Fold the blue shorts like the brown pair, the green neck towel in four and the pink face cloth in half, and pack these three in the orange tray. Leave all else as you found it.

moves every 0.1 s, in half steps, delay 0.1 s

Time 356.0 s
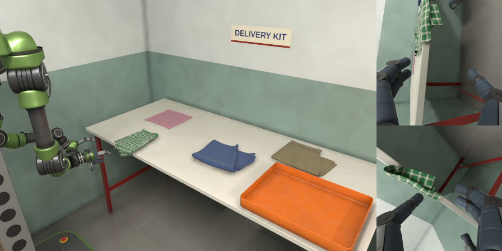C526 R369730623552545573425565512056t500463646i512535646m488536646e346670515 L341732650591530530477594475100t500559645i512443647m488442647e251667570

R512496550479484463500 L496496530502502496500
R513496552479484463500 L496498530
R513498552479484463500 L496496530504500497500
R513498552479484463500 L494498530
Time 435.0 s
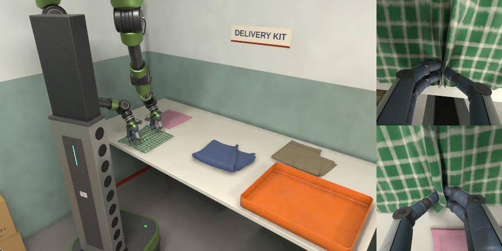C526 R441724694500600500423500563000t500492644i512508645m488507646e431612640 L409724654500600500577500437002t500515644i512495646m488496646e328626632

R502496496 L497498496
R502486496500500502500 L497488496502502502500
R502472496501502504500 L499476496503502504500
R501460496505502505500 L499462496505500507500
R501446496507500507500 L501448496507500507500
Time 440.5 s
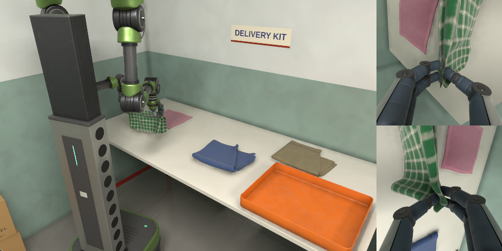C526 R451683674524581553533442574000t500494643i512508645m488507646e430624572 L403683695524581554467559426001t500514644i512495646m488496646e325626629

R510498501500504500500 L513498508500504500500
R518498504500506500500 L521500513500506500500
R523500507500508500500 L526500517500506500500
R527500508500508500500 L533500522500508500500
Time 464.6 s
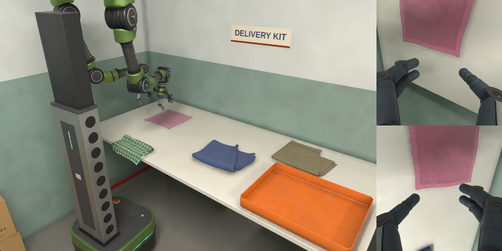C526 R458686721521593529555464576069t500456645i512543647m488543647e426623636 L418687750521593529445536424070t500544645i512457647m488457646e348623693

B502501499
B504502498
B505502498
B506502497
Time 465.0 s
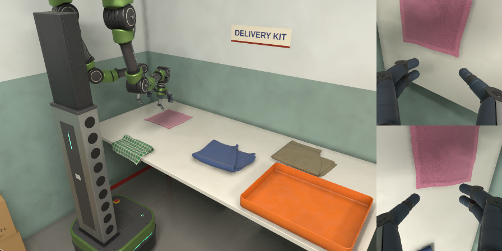C526 R458686720521593529555464575069t500456645i512543647m488543647e427623637 L418686749521593529445536425070t500544645i512457647m488457646e348623693

B506502497
B507502496
B507502496
B508503496
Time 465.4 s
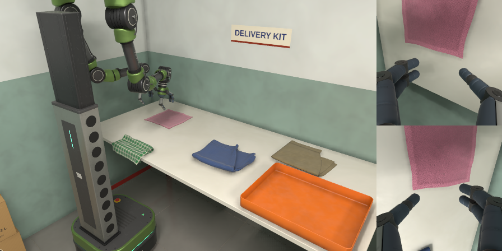C526 R460686723521593529555464575069t500456645i512543647m488543647e427623639 L420686752521593529445536425070t500544645i512457647m488457646e350623696

B508503496
B509503496
B510503495
B511504495
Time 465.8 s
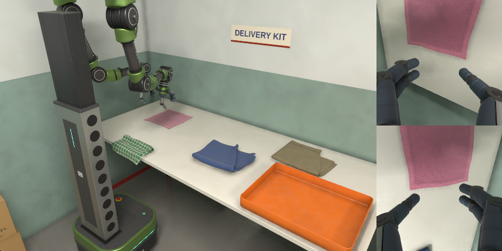C526 R462686725522593529556464574069t500456645i512543647m488543647e429623641 L423686755522593529444536426070t500544645i512457647m488457646e351623700

L498498498 B511504494
B510504495
B510503495
B511503495
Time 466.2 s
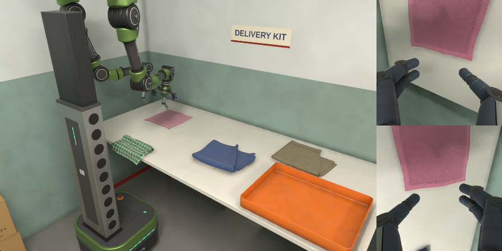C526 R465686728522593528557464574069t500456645i512543647m488543647e430623645 L426686758522593528443536426070t500544645i512457647m488457646e354623704

B511503494
B511504494
B510504495
B510504495
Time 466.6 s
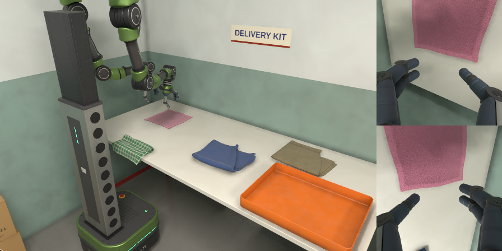C526 R468686730523593528559464573069t500456645i512543647m488543647e432623648 L429686762523593528441536427070t500544645i512457647m488457646e356623709

B510503495
B510503495
B509503496
B508503496
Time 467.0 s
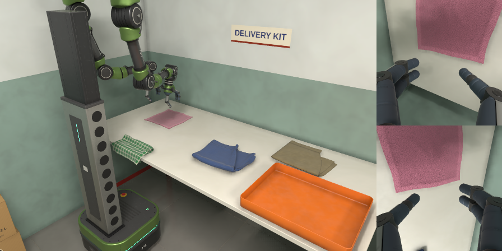C526 R471686733523593528560464572069t500456645i512543647m488543647e433623651 L432686765523593528440536428070t500544645i512457647m488457646e359623713

B508503496
B507503496
B506502497
B505502497
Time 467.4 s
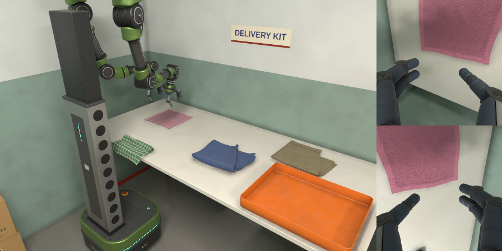C526 R473686735523593527560464571069t500456645i512543647m488543647e435623654 L435686767523593527440536429070t500544645i512457647m488457646e361623716

B505501498
B504501498
B503501498
hold
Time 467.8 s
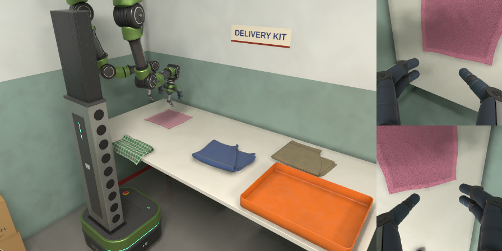C526 R474686736524593527561464571069t500456645i512543647m488543647e435623655 L436686769524593527439536429070t500544645i512457647m488457646e362623718

B501500500
hold
hold
hold
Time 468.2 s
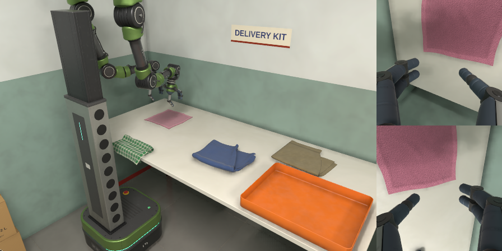C526 R475686737524593527561464571069t500456645i512543647m488543647e436623655 L437686769524593527439536429070t500544645i512457647m488457646e362623719

hold
hold
hold
hold
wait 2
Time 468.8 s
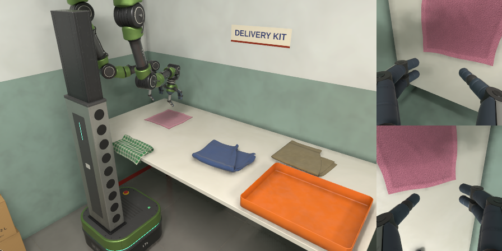C526 R475686737524593527561464571069t500456645i512543647m488543647e436623655 L437686769524593527439536429070t500544645i512457647m488457646e362623719

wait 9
R498500498 L498500498
R498510498e502510502 L498510498e502510502
R498526498e502528502 L498526498e502528502
R498546498e502544502 L498546498e502544502
R500560500e501552504 L500560500e504552502
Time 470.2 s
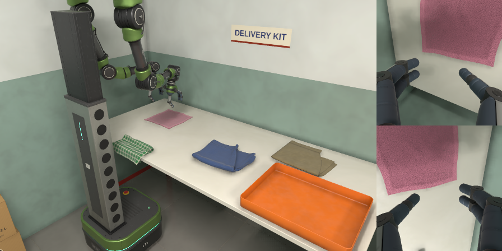C526 R475689736524593527561464571069t500456645i512543647m488543647e436624655 L437689769524593527439536429070t500544645i512457647m488457646e362624719

R500564500e501554504 L500564500e504554502
R500560500e502554502 L500560500e504554502
R498552498e502554502 L498552498e502554500
R498538498e500554500 L498538498e500554500
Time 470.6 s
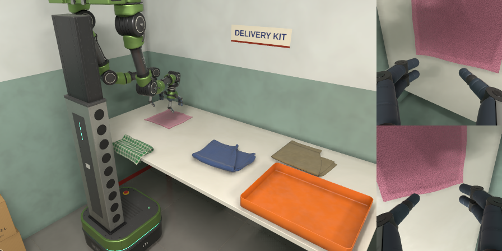C526 R475700737524593527561464571069t500456645i512543647m488543647e436633656 L437700769523593527439536429070t500544645i512457647m488457646e363633719

R498522498 L498522498
hold
hold
hold
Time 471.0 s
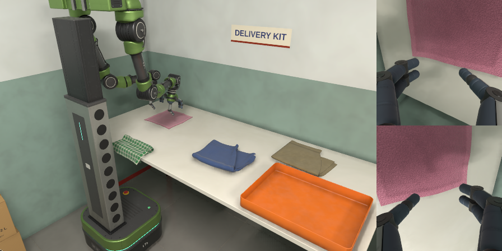C526 R475704737524593527561464571069t500456645i512543647m488543647e436640655 L437704769524593527439536429070t500544645i512457647m488457646e362640719

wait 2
R502504498498500502500 L502504498498500502500
R506510499496500503500 L504510499496500503500
R510520499491500507500 L510520499491500507500
R514528502489500511500 L514528500489500511500
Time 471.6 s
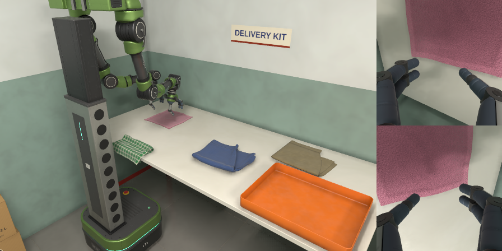C526 R475704736523594526561465571069t500456645i512543647m488543647e436640656 L437705769523594526439535429070t500544645i512457647m488457646e363640719

R516538502484500514500 L518538502484500514500
R518544502482500516500 L516544502482500516500
R512548502480500518500 L512548502480500518500
R508548501480500518500 L506548501480500518500
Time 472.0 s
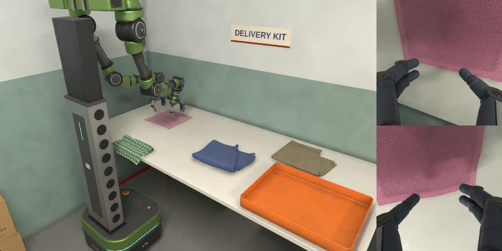C526 R478711737516597518563476573069t500456645i512543647m488543647e441637664 L440711769516597518437524427070t500544645i512457647m488457646e371637725

R502544500480500518500 L504544501480500518500
R500538500482500516500 L500538502482500516500
R498528500486500512500 L500528500486500512500
R498520500491500509500 L498520500491500509500
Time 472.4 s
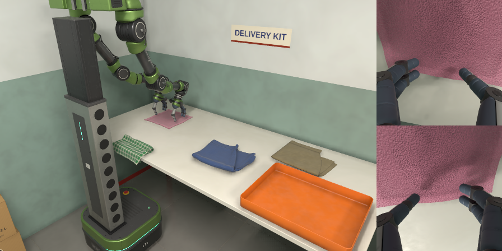C526 R479719737506600506565491575069t500456645i512543647m488543647e448630676 L441719770506600507435509425070t500544645i512457647m488457646e383629733

R498510498
hold
hold
hold
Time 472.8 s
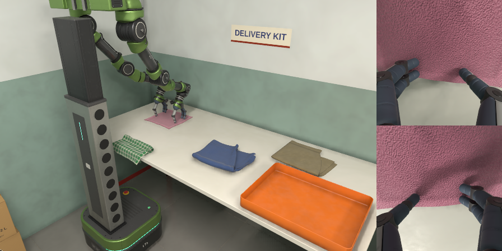C526 R479722737502600502565497576069t500456645i512543647m488543647e452626681 L441722770501600502435503424070t500544645i512457647m488457646e389624738

hold
hold
R500502500 L498502498
R498504498 L498504498
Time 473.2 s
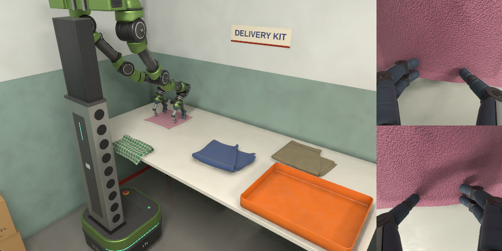C526 R479722737502600502565497576069t500456645i512543647m488543647e452626681 L441722770502600502435503424070t500544645i512457647m488457646e389624738

R498506498 L498506498
R498506498 L498506498
R498504498 L498506498
R498504498 L496506498
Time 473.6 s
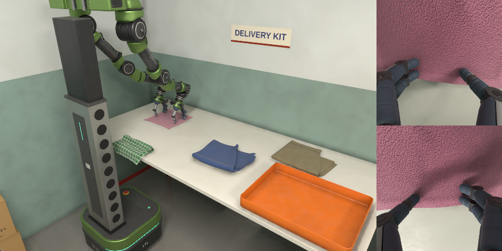C526 R479723737502600502565497576069t500456645i512543647m488543647e452625682 L441723770502600503435503424070t500544645i512457647m488457646e390623739

R498504498 L498504500
R498506498 L496506499
R498504498
Rt500499501 L496504498
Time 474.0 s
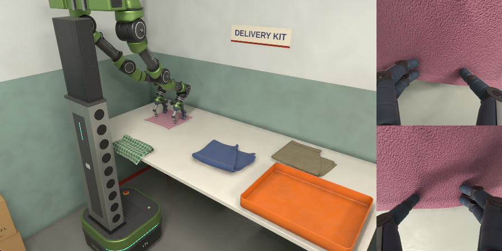C526 R479723737502600502565497576070t500456645i512543647m488543647e453624683 L441724770501600502435503424070t500544645i512457647m488457646e391621740

hold
Lt500500501
Rm500500499
hold
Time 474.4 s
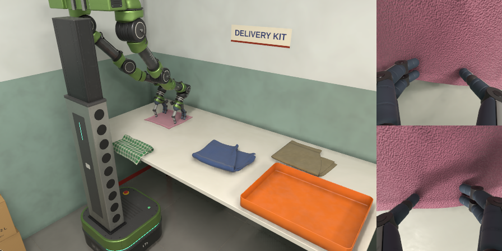C526 R479723737502600502565498576070t500456646i512543647m488543647e453623684 L441724770501600502435502424070t500544645i512457647m488457646e392621740

hold
Rt500505500i500495500m500495500 Lt500495500i500505500m500505500
hold
Ri500495500m500495501 L496504498500500498500i500505500m500505500
Rt500505500i500495500m500495500 Lt500495500i500505500m500505500
Rt500505500i500495500m500495500 L498504500t500495500i500505500m500505500
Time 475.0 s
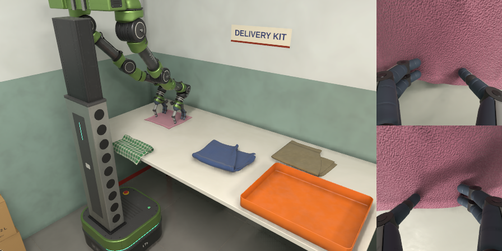C526 R479723737501600502565498576064t500458646i512539647m488539646e453623684 L441724769501600502435502424064t500542645i512461647m488461646e392621740

Rt500505500i500495500m500495500 Lt500495500i500505500m500505500
Rt500505500i500495500m500495500 Lt500495500i500505500m500505500
R498506498t500505500i500495500m500495500 Lt500495500i500505500m500505500
Rt500505500i500495500m500495500 Lt500495500i500505500m500505500
